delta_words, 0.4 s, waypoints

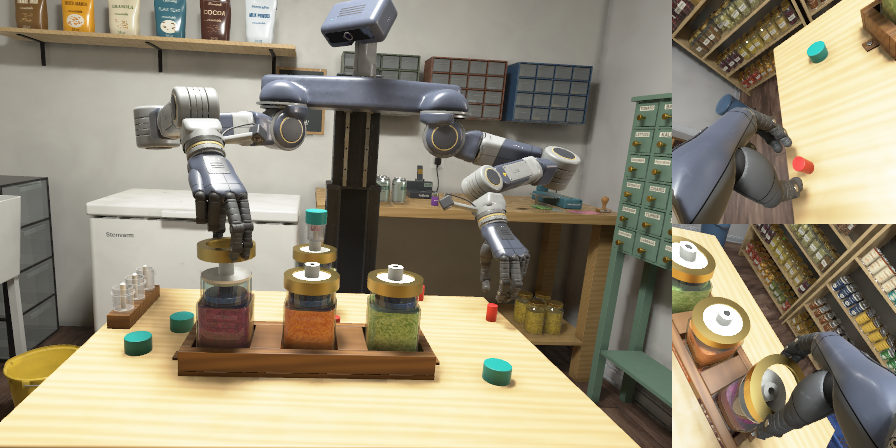R -159 176 689, 0 100 0, 55 0 -84, 83, tips 16 -4 125, 24 93 125, 6 94 125, -10 43 56, -22 42 51. L 344 303 900, -1 100 0, -29 -1 96, 40, tips 15 -19 124, 23 -74 126, 6 -75 125, -10 -40 66, -21 -39 59. Base. Camera 1187, 1 19 98, 100 -5 0

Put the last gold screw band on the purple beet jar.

R down 12 tipaway 0 close 15t501530502i499481500m500484499r500499500l500500500 L right 0 cw 1 open 1t500500500i500500500m500500500r500500500l499500500 B500500499
